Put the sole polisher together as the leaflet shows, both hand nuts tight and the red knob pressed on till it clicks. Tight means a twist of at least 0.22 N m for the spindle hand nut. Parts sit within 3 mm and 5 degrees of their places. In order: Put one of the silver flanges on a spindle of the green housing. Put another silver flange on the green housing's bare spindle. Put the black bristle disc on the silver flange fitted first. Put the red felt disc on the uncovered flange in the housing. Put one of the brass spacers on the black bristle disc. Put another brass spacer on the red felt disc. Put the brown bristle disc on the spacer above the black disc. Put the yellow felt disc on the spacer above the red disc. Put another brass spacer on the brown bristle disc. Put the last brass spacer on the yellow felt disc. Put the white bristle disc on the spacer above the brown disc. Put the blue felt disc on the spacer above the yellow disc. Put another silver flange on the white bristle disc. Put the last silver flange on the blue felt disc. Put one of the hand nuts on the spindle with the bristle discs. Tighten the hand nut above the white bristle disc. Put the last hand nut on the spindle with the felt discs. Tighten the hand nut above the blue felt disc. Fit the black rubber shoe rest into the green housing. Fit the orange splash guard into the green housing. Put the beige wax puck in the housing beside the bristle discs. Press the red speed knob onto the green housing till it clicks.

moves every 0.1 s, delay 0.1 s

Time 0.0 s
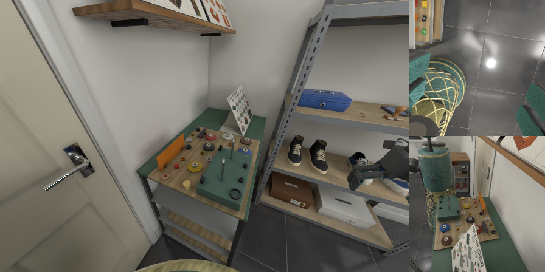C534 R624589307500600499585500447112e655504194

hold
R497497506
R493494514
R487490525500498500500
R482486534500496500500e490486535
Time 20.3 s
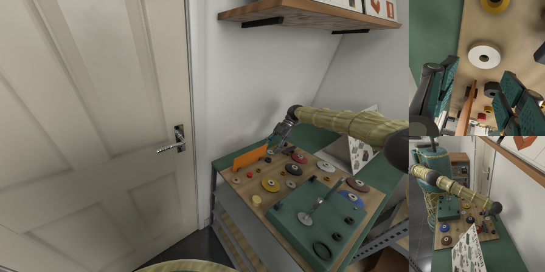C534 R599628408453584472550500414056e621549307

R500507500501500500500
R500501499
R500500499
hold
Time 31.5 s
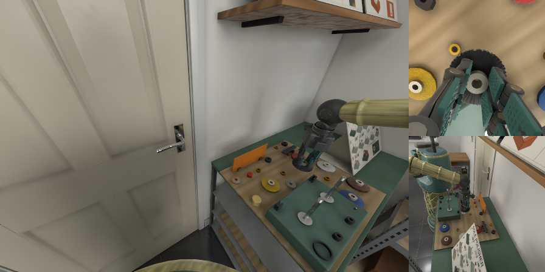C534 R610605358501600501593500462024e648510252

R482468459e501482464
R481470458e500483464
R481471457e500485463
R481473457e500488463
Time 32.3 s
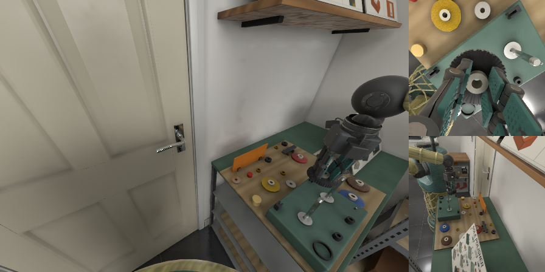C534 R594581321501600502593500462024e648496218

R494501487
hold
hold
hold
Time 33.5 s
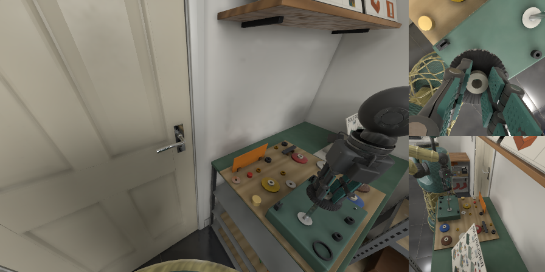C534 R585584306500600500592500461024e648495209

R500508500500507500500
R500508500500512500500
R499504500500509500500
hold
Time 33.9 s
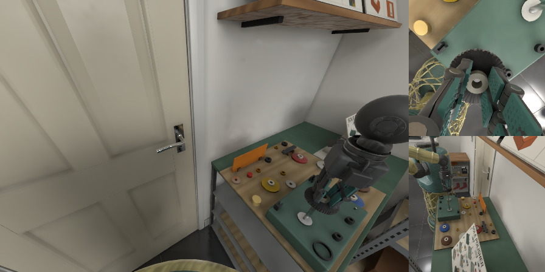C534 R585587306500600500587500451024e647494209

hold
R500504500500509500500
R499509500500517500500e495494503
R498510500500519500500e494494504
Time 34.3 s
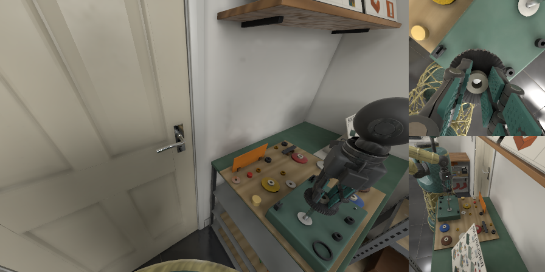C534 R585589306500600500581500442024e646493209

R499511500499518500500e493493504
R499516500500511501500e497498506
R499523500500504500500e501502510
R499529500e503504515
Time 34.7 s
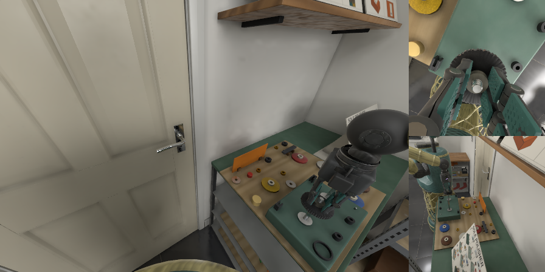C534 R585595306500600500568500426024e644490212

R499532500e504506517
R499532500
R499530500
R499521500
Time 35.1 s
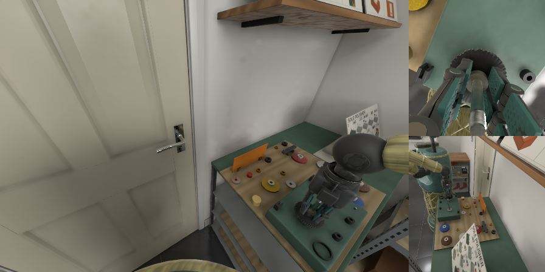C534 R585609306500600500567500426024e644492219

R499511500
R499505499
hold
hold
R499502500500500501518
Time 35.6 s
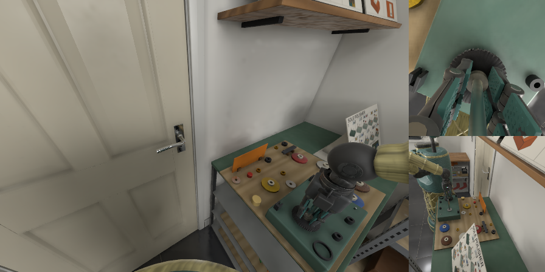C534 R585613306500600500567500426024e644493223

hold
R499502500500499500500
hold
R500497501e502502499
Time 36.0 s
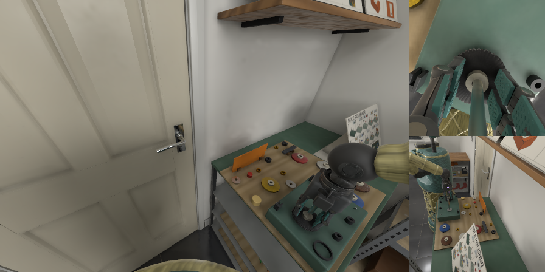C534 R585613306500600500568500426042e645493223

R501490502e502501495
R506487510e501500497
R514488524e501503506
R520492536500499500500e503506515
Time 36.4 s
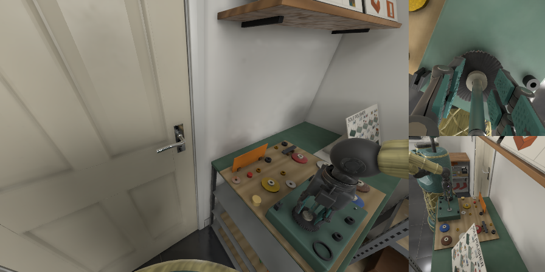C534 R586610308500600500568500427042e645494222

R524496542500497500500e504509521
R526498544500496500500e503511524
R526500544500496499500e503512525
R526501544501496499500e502512526
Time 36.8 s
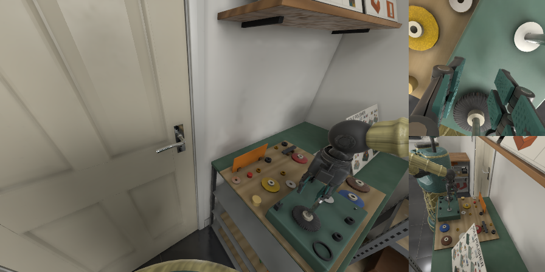C534 R596608325499600499570500429042e647498230

R526502544501496500500e502512526
R526503545501496500500e501514528
R526504545501496499500e500515529
R526505544501496499500e499516529
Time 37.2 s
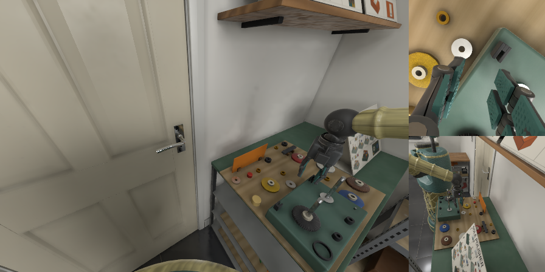C534 R607609345499600499575500433042e648504242

R526505544501496499500e498516529
R526506544501496499500e498519530
R525508544501495499500e497520531
R526510544501495499500e496521532
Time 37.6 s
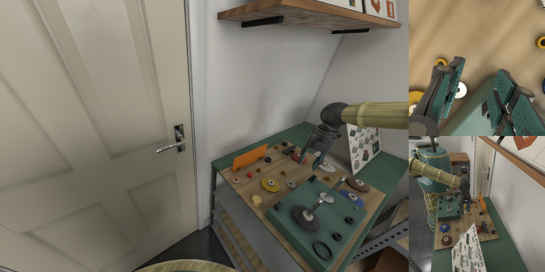C534 R619611364499600499579500438042e647511255

R526511543501496499500e495522533
R525513543501496499500e494524533
R524517542501496499500e493527533
R520518535501497499500
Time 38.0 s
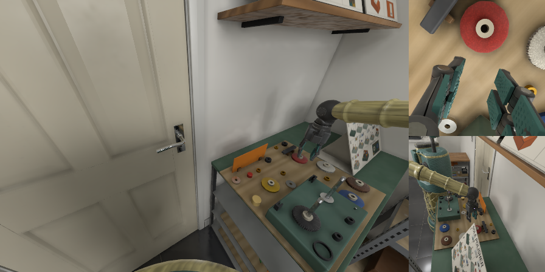C534 R630616383500600499583500444042e645522270

R514517524
R507512513
R502506505
hold
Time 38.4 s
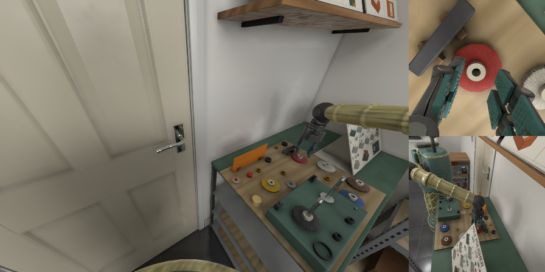C534 R637623395500600499584500446042e642531280

hold
hold
hold
R500506500
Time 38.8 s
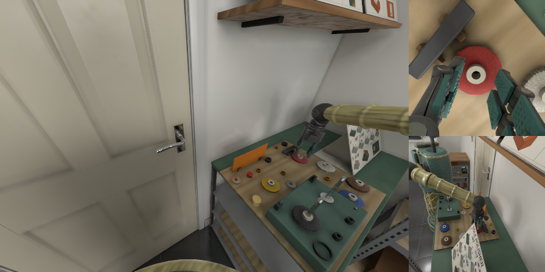C534 R637623395500600500584500446042e642531280

R499512500500499501500
R499514501
R500511501500500500500
R499507500e502505500
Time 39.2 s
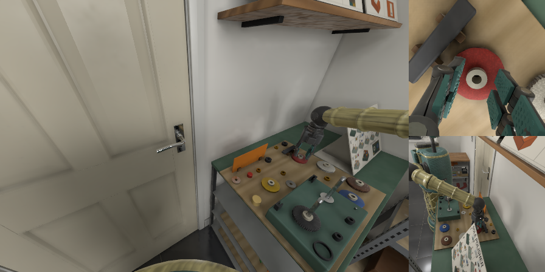C534 R637627395499600500585500447042e643533281

hold
R500501500
R500500500
R500500500500500500460
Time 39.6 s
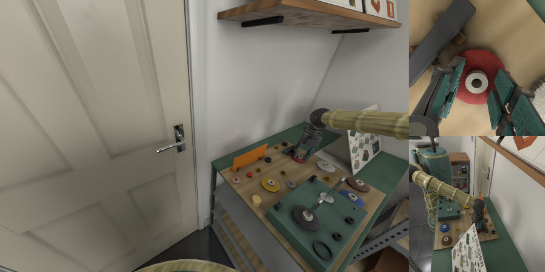C534 R637629395500600500585500447042e643534281

R500499500500500500460
R500500500500500500460
R500500500500500500472
hold
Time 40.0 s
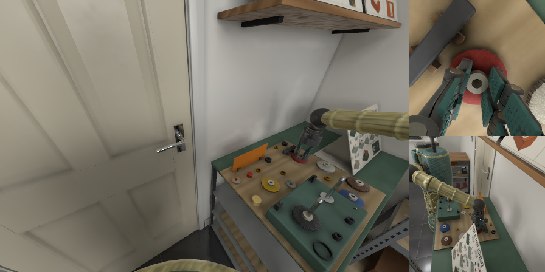C534 R637629395500600500585500447024e643534281

hold
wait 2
R498490497
R496479492
R492468482e504478480
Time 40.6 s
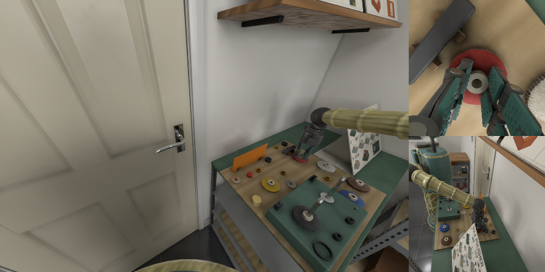C534 R636627394500600500584500447024e643533280

R488463472e507473471
R487463465e508471466
R486464463e507472464
R485465462e505473464
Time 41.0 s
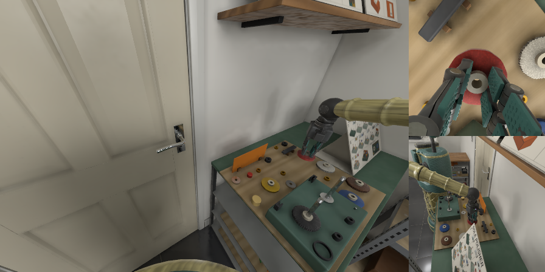C534 R632612382500600501584500446024e646522269

R484466461e504475464
R484466460e504477462
R484466459e504479462
R484468459e503481462
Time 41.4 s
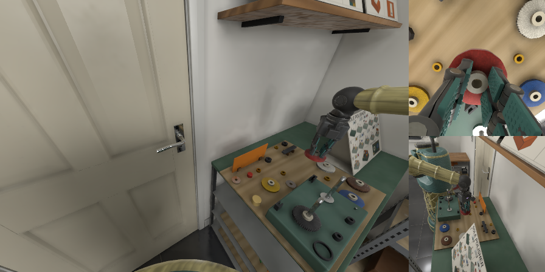C534 R625596364500600501584500447024e648510252

R484470459e502483462
R483472458e502485461
R483476459e502487463
R486485465e502492470
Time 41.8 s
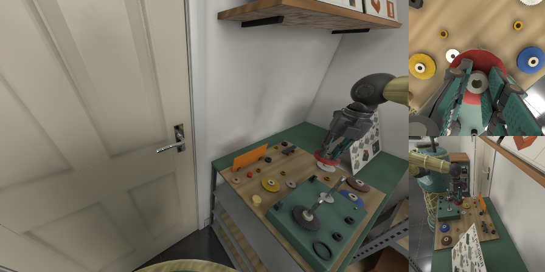C534 R618584346500600501585500447024e649502234

R490494474e502496479
R495499487
R498500496
hold
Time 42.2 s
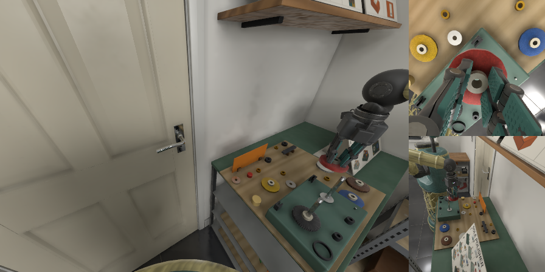C534 R614581337500600500585500447024e650500224

hold
R502500493
R503501486
R504502481
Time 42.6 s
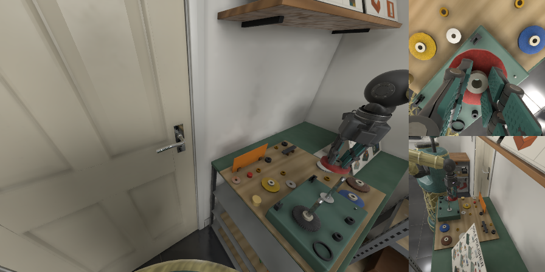C534 R615581335500600500584500446024e650500223

R504503479
R504504481e507506481
R503504485e506506486
R502506492e504504493
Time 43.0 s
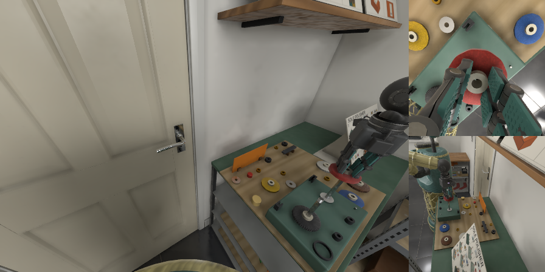C534 R617583326500600500584501446024e653501215

R500507498500499500500e502503500
R499508501500493499500e504505502
R500508500500488499500
R500505500500491500500
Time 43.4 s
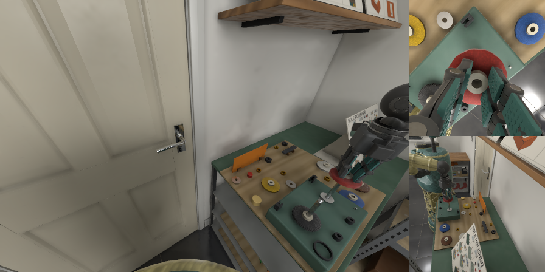C534 R617586325500600500588500453024e655503213

hold
R499500500500499500500
hold
R500499500
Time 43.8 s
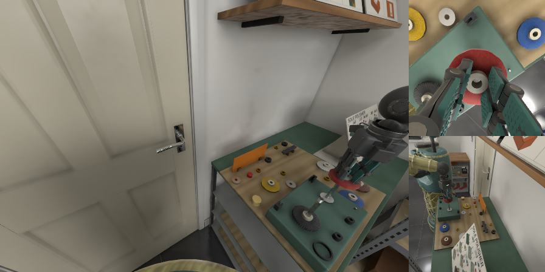C534 R617587325500600500591500458024e656505214

R500499500
hold
R500502500500495500500
R500506500500487500500
R500510500500482499500
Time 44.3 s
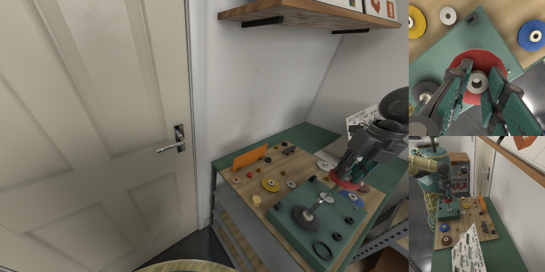C534 R617588325500600501593501464024e656505213

R500512500500481499500e507512504
R500514500500485500500
R500519500500493500500
R500526500
